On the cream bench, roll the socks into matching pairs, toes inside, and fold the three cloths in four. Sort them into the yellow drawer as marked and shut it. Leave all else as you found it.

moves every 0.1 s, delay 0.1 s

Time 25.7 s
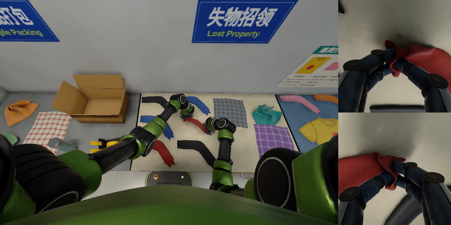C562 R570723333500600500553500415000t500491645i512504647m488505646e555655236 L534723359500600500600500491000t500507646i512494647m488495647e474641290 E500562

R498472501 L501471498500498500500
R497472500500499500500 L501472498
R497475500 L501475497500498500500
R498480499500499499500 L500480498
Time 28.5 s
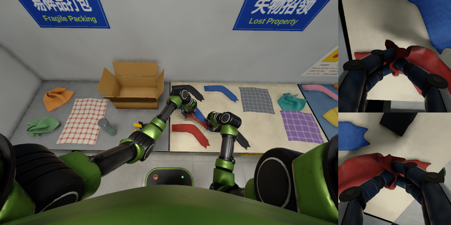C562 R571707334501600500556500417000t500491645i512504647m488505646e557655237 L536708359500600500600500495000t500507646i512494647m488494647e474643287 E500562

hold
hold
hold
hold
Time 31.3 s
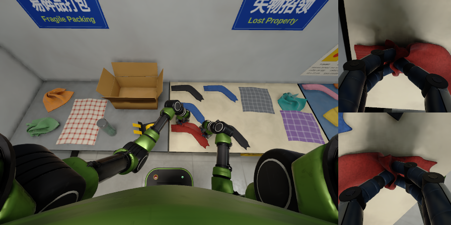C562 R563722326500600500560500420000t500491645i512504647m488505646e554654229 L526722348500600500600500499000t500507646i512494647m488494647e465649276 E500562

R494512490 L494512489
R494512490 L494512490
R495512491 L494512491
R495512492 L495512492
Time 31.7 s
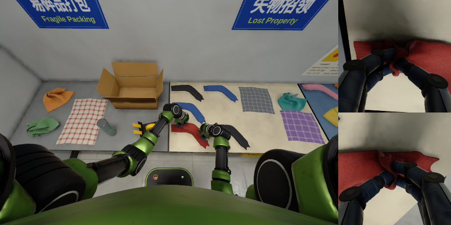C562 R561726323500600500560500420000t500491645i512504647m488505646e553653226 L524726345500600500600500499000t500507646i512494647m488494647e463650273 E500562

R496511493 L496511493
R497508495 L497508495
R498505496 L498505496
hold
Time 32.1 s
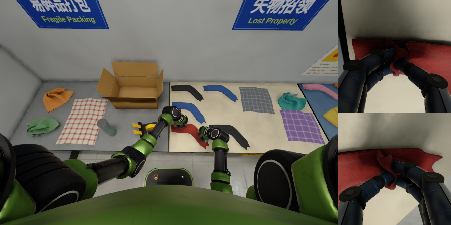C562 R560730321500600500560500420000t500491645i512504647m488505646e553653225 L523730343500600500600500499000t500507646i512494647m488494647e462651272 E500562

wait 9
R499500499 L499500500
R499501499 L499501500
R499502499 L500502499
R500502500 L500502499
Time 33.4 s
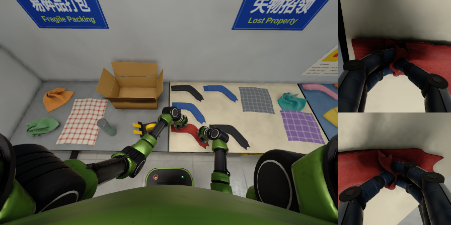C562 R560731320500600500560500420000t500491645i512504647m488505646e553653224 L523731343500600500600500499000t500507646i512494647m488494647e462651271 E500562

hold
hold
R499500499
hold
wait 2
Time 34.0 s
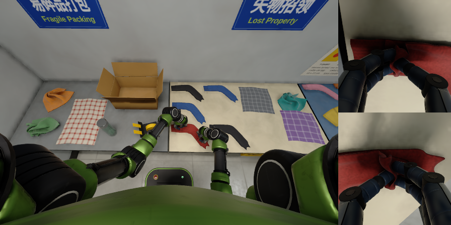C562 R560731321500600500560500420000t500491645i512504647m488505646e553653225 L523731343500600500600500499000t500507646i512494647m488494647e462651272 E500562

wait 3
R501500498 L498500499t500488494i500509496
R502500497t500505497i500497497m500499498 L497500499t500495497i500502498m500502498
R502500496t500490500i500513500m500513501 L496500499t500511499i500487500m500487500
R502499496t500479500i500522499m500523500 L495500499t500523500i500477500m500477500
R502499496t500476500i500525500m500525500 L495500499t500525500i500475500m500475500
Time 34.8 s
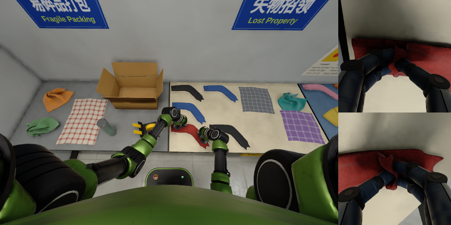C562 R560731320500600500560500420004t500488645i512509646m488510646e553653224 L522731343500600500600500499004t500511645i512490646m488490646e462651271 E500562

R502499496t500484500 L496500499t500517500i500483500m500483500
R502499496m500509500 L496499499
R502499496 L496499499t500502500
L495499499m500499500
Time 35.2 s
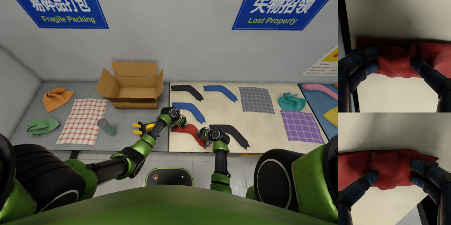C562 R561731319500600500560500420045t500468645i512530646m488531646e553652223 L521731342500600500600500499045t500532645i512469647m488470646e461651271 E500562

R502500497 L495500499
R502500496 L495500499
R502500496 L496500500
R502499496 L496499500
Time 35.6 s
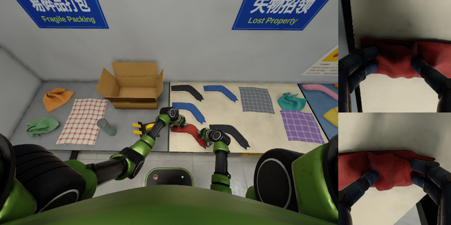C562 R562731318500600500560500420046t500468645i512531646m488531647e552652223 L519731342500600500600500499046t500532645i512469647m488469646e461652270 E500562

R502499496 L496499499
R502499496 L496499499
R501500496 L496500499
R501500497
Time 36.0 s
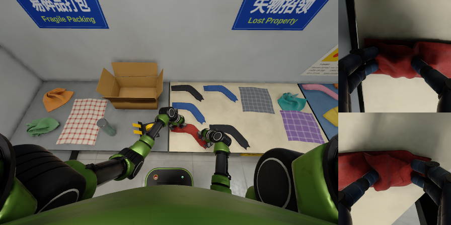C562 R563731317500600501560500420046t500468645i512531646m488531647e551652222 L518731343500600500600500499046t500532645i512469647m488469646e460652270 E500562

L498499499
L499499499
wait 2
R500495499 L500491499
R500491499 L500482498
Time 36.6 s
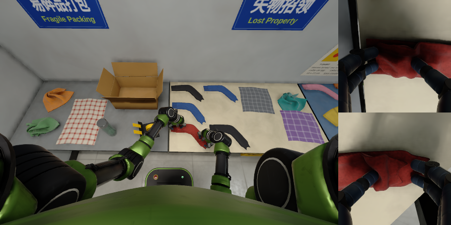C562 R563731316500600500560500420046t500468645i512531646m488531647e551652222 L517731343500600500600500499046t500532645i512469647m488469646e460652270 E500562

R500486499 L500470493
R500483498 L500465488501500500500
R499486498501500501500 L500470485506503499500
R500491498 L500480485511507498500
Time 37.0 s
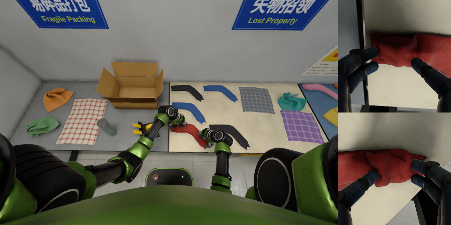C562 R563728316500600500560500420046t500468645i512531646m488531647e551652221 L517723341500600501600500499046t500532645i512469647m488469646e458653266 E500562

R500496499502500501500 L500488484515510496500
R500497499502500501500 L500491483516511496500
L499492481517511496500
L499493480517510496500
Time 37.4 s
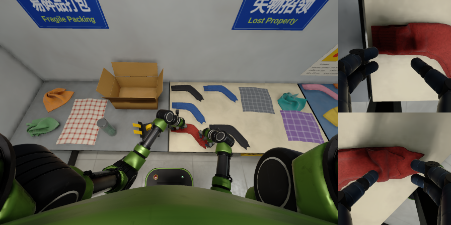C562 R563725316499600502560503420046t500468645i512531646m488531647e550651220 L518717336505599516599497489046t500532645i512469647m488469646e453655256 E500562

L499494479517510496500
L499494479516510496500
L499496485511507497500
hold
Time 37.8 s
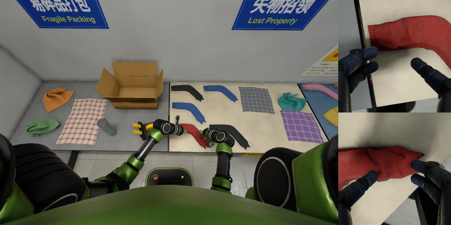C562 R563725316498600503560503420046t500468645i512531646m488531647e550651220 L518715330512593535597496476046t500532645i512469647m488469646e445655244 E500562

hold
R500500500
L500500500500500500500
hold
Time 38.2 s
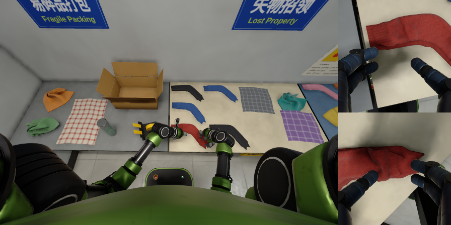C562 R563725316498600503560503420046t500468645i512531646m488531647e550651220 L518714328515591539596496472046t500532645i512469647m488469646e443655241 E500562

R501499500
R502499500 L501499500 B499502500
R504500501 L503499501 B498504500
R504500501 L505499501 B498505500
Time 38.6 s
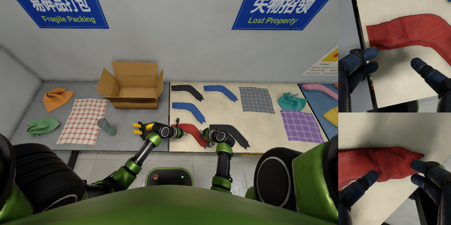C562 R564725316498600503560503420046t500468645i512531646m488531647e549651220 L518714328515591539596496472046t500532645i512469647m488469646e443655241 E500562

R506499502 L506499502 B498506500
R508499503 L508500503 B497507500
R510499504 L510500504 B496509500
R511499504 L511500503 B496510500
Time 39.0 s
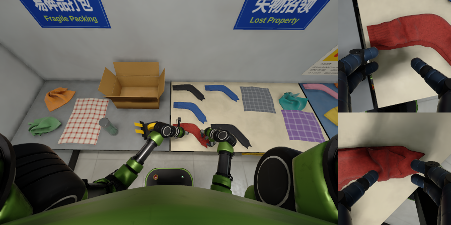C562 R566725317498600503560503420046t500468645i512531646m488531647e550652222 L521714329515591538596496472046t500532645i512469647m488469646e445655243 E500562

R512499504 L512499504 B495511500
R513500505 L513499505 B495511500
R514500506 L514499506 B495512500
R515499506 L516499506 B494513500
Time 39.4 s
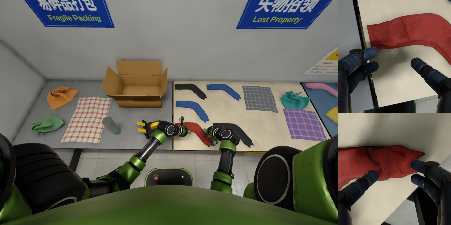C562 R571725319498600503560503420046t500468645i512531646m488531647e550653226 L525714331515591539596496472046t500532645i512469647m488469646e448655247 E500562

R516499507 L517499507 B494514500
R517499506 L517499506 B494515500
R517499506 L517499506 B494515500
R518499507 L517499506 B493515500
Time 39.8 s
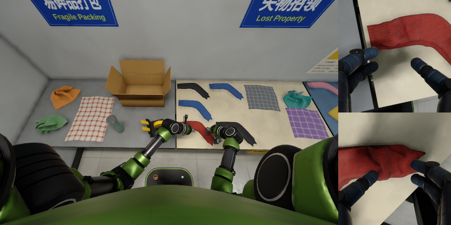C562 R577725322498600503560503420046t500468645i512531646m488531647e550654230 L531714334515591538596496472046t500532645i512469647m488469646e451655251 E500562

R518499507 L518499507 B493515500
R519499507 L518499507 B493516500
R518499507 L518499507 B494516500
R518500507 L518500507 B494515500
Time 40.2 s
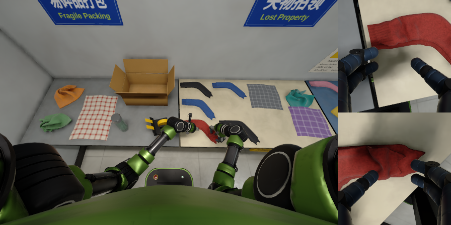C562 R583725324498600503560504420046t500468645i512531646m488531647e552654236 L538714337515591539596496472046t500532645i512469647m488469646e455655256 E500562

R517499508 L517499507 B494514500
R517499507 L517499507 B493514500
R517499506 L517499506 B494514500
R516499505 L516499505 B494513500
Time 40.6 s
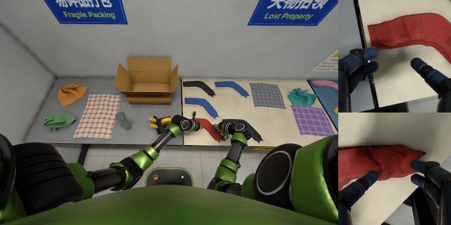C562 R590725327498600503560503420046t500468645i512531646m488531647e554655240 L544714339515591538596496472046t500532645i512469647m488469646e460654260 E500562

R514499505 L514499505 B495512500
R513499506 L513499506 B495511500
R512499505 L512499505 B496511500
R511499504 L511499504 B496509500
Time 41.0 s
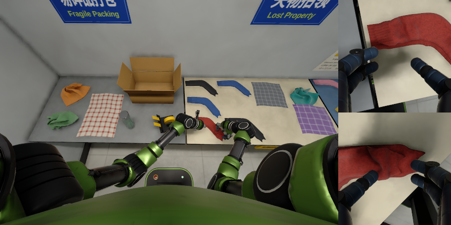C562 R595725329498600503560503420046t500468645i512531646m488531647e557655245 L549714341515591538596496472046t500532645i512469647m488469646e464653264 E500562

R509499503 L509499503 B497508500
R508499503 L508500502 B497507500
R507500502 L507499502 B497506500
R505499502 L505499501 B498504500
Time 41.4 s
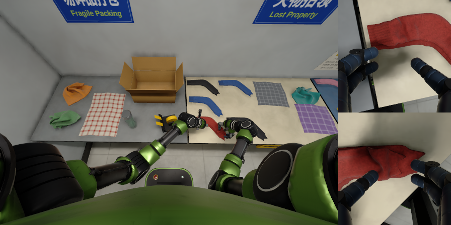C562 R598725331498600503560503420046t500468645i512531646m488531647e559655247 L553714343515591539596496472046t500532645i512469647m488469646e467652266 E500562

R503499501 L503499501 B499503500
hold
hold
R500499499
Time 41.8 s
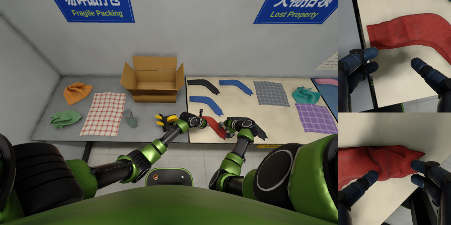C562 R600725331498600503560503420046t500468645i512531646m488531647e559655248 L554714343515591538596496472046t500532645i512469647m488469646e468651267 E500562

hold
hold
hold
L500499495503501499500
R500499499501500501500 L500499491506503498500
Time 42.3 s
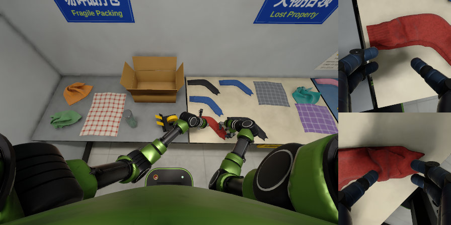C562 R600725331498600503560503420046t500468645i512531646m488531647e559655248 L554714343515591539596496472046t500532645i512469647m488469646e468651267 E500562

R501499499502500501500 L501500485511506497500
R501498498503500502500 L502500481514507496500
R501498498503500502500 L503500478516508495500
R501498498503500502500 L502501478517508495500
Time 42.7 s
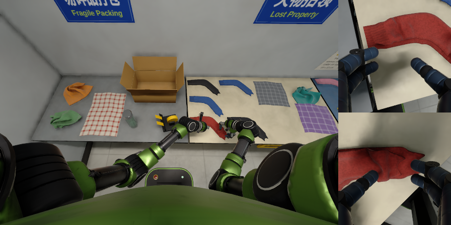C562 R600725331497600505560506420046t500468645i512531646m488531647e559655248 L555714339520586547594496467046t500532645i512469647m488469646e464653262 E500562

R502499498503500502500 L502502477517509495500
R501499498503500502500 L503504478517509494500
R501499499503500502500 L503505479516509493500
R501499498503500502500 L502506480515509492500
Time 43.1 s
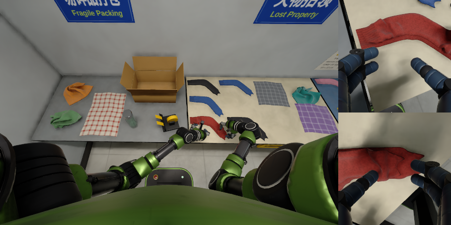C562 R601725331494599508560510421046t500468645i512531646m488531647e559655248 L557714332531573561590499456046t500532645i512469647m488469646e457655255 E500562

L502507482515509491500
R500498498502499502500 L502508484514509490500
L501509485514509489500
R500499499502500501500 L501509486514509489500
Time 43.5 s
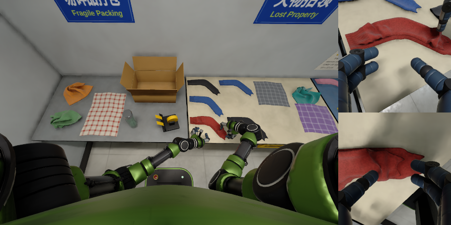C562 R601725331492599511560514421046t500468645i512531646m488531647e559655248 L558717326545558568584498446046t500532645i512469647m488469646e452655251 E500562

R500499499502500501500 L501510485514509489500
R500500498502500501500 L502510485514508489500
R501499498502500501500 L502510485514508489500
R500499498502500502500 L503510486515509489500
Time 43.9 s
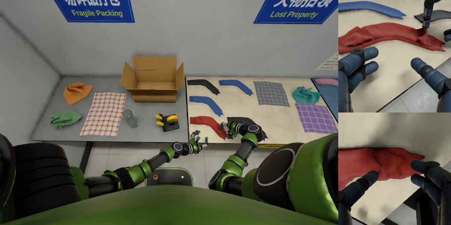C562 R602725331490599513560516422046t500468645i512531646m488531647e559655248 L559721321559540571578497437046t500532645i512469647m488469646e452655250 E500562

R500499498502500502500 L503510487515509489500
L502510487514509489500
R500500498502500501500 L502508489512507490500
L501505491509505493500
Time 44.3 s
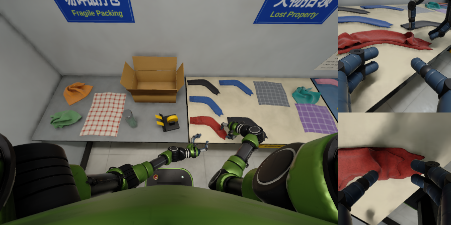C562 R602725330488598515559519422046t500468645i512531646m488531647e559655248 L561724316570519569570499429046t500532645i512469647m488469646e458655254 E500562

L500502494506503496500
hold
hold
hold
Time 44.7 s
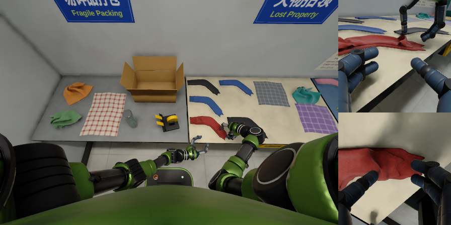C562 R602725330488598517559521422046t500468645i512531646m488531647e559655248 L561725314574509567567500426046t500532645i512469647m488469646e463653258 E500562

hold
R499500498499500499500t500501500i500499500m500499500
R499502497498500498500t500505499i500497499m500496499
R499504495496500497500t500501500i500499500m500499500
R499506494494500496500t500505500i500496500m500496500
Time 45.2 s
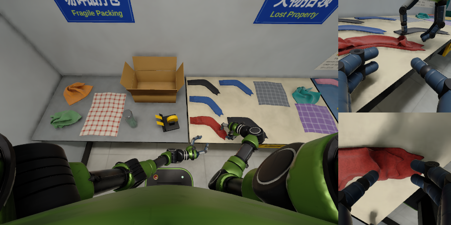C562 R602725330489598516560519422044t500469645i512530646m488530646e559655248 L561725314574509567567500426046t500532645i512469647m488469646e464653259 E500562

R499507493494500495500t500501501i500498501m500499501
R499508494494500495500t500503500i500498500m500498500
R499509496t500499500
R499509497
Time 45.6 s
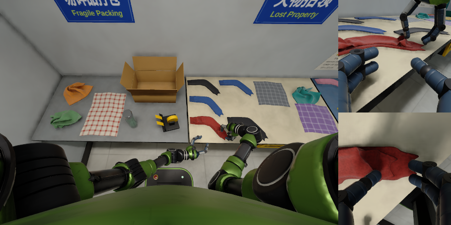C562 R602728328494599509560511421038t500472645i512527647m488528647e558655247 L561725314574509567567500426046t500532645i512469647m488469646e464653259 E500562

R499508498
R499506499
hold
hold
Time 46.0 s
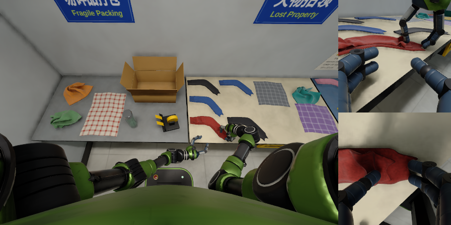C562 R602731327495600507560509421039t500471645i512527646m488527646e559655248 L561725314574509567567500426046t500532645i512469647m488469646e464653259 E500562

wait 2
R500500499
R500501499
R499501499
R499501500
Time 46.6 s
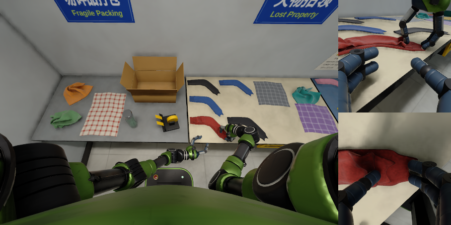C562 R602732327495600507560509421039t500471645i512527646m488527646e559655248 L561725314574509567567500426046t500532645i512469647m488469646e464653259 E500562

R499501500
R499501499m500501500
hold
Ri500501501m500501501
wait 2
R498501500t500504500i500496500m500496500
Ri500495500m500495500
R497501501t500504500
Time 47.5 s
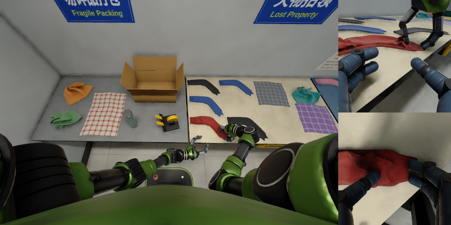C562 R602732328495600507560509421038t500472645i512527647m488526646e559655248 L561725314574509567567500426046t500532645i512469647m488469646e464653259 E500562

R497501502t500504500i500495500m500496500
R496500503t500504500i500496500m500496500
R496500503t500504500i500496500m500496500
R496500502t500504500i500496500m500496500
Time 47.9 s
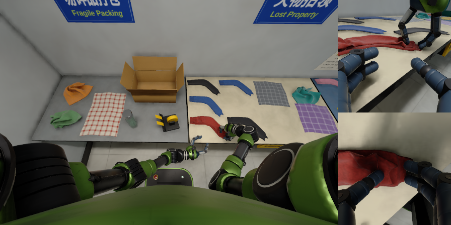C562 R601732328495600507561509421027t500477645i512520646m488521646e559655248 L561725314574509567567500426046t500532645i512469647m488469646e464653259 E500562

R497500502t500504500i500496500m500496500
R497500502t500504500i500496500
R497500502t500504501i500496501m500496501
R497500502t500504501i500496501
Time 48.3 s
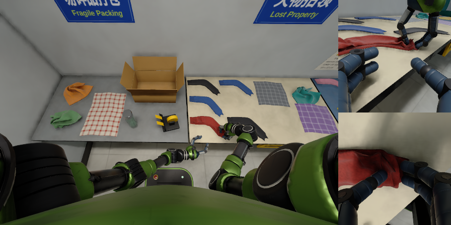C562 R600732330495600507560509421017t500482645i512516646m488516646e559655248 L561725314574509567567500426046t500532645i512469647m488469646e464653259 E500562

R497499502t500504500i500496500m500496500
R497500502t500505500i500495500m500495500
R497500502t500505500i500494500m500495500
R497500502t500505500m500495500
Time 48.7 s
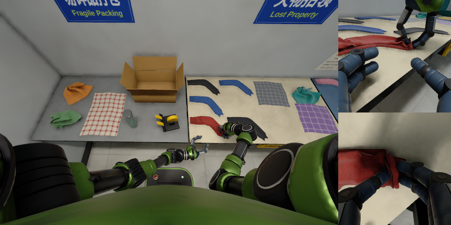C562 R600732331495600507560509421008t500487645i512511647m488512646e560655249 L561725314574509567567500426046t500532645i512469647m488469646e464653259 E500562

Rt500505500i500494500m500495500
Rt500505500i500494500m500495500
Rt500505500i500494500m500494500
Rt500501499i500493499m500494499
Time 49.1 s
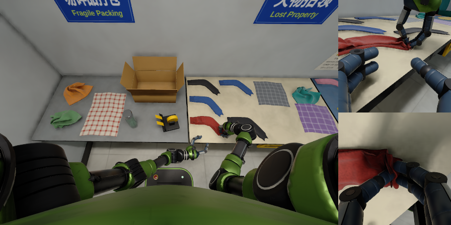C562 R599732331495600507561509421000t500491646i512507648m488508647e560655249 L561725314574509567567500426046t500532645i512469647m488469646e464653259 E500562

Rt500501499m500493499
Rt500507497i500493497m500495497
Rt500512495i500491495m500493496
R499501499t500516493i500489494m500491495
Rt500515494
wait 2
R499498499497500498500
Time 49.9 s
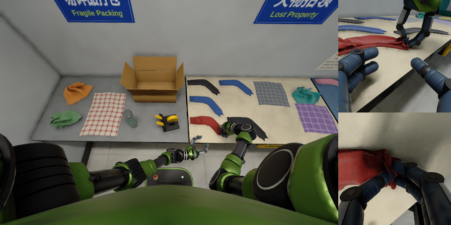C562 R599732331495600507561509421000t500491646i512505648m488505647e560655249 L561725314574509567567500426046t500532645i512469647m488469646e464653259 E500562

R498495500495500496500
R497491502491500493500
R496487504489500491500
R495485506487500490500
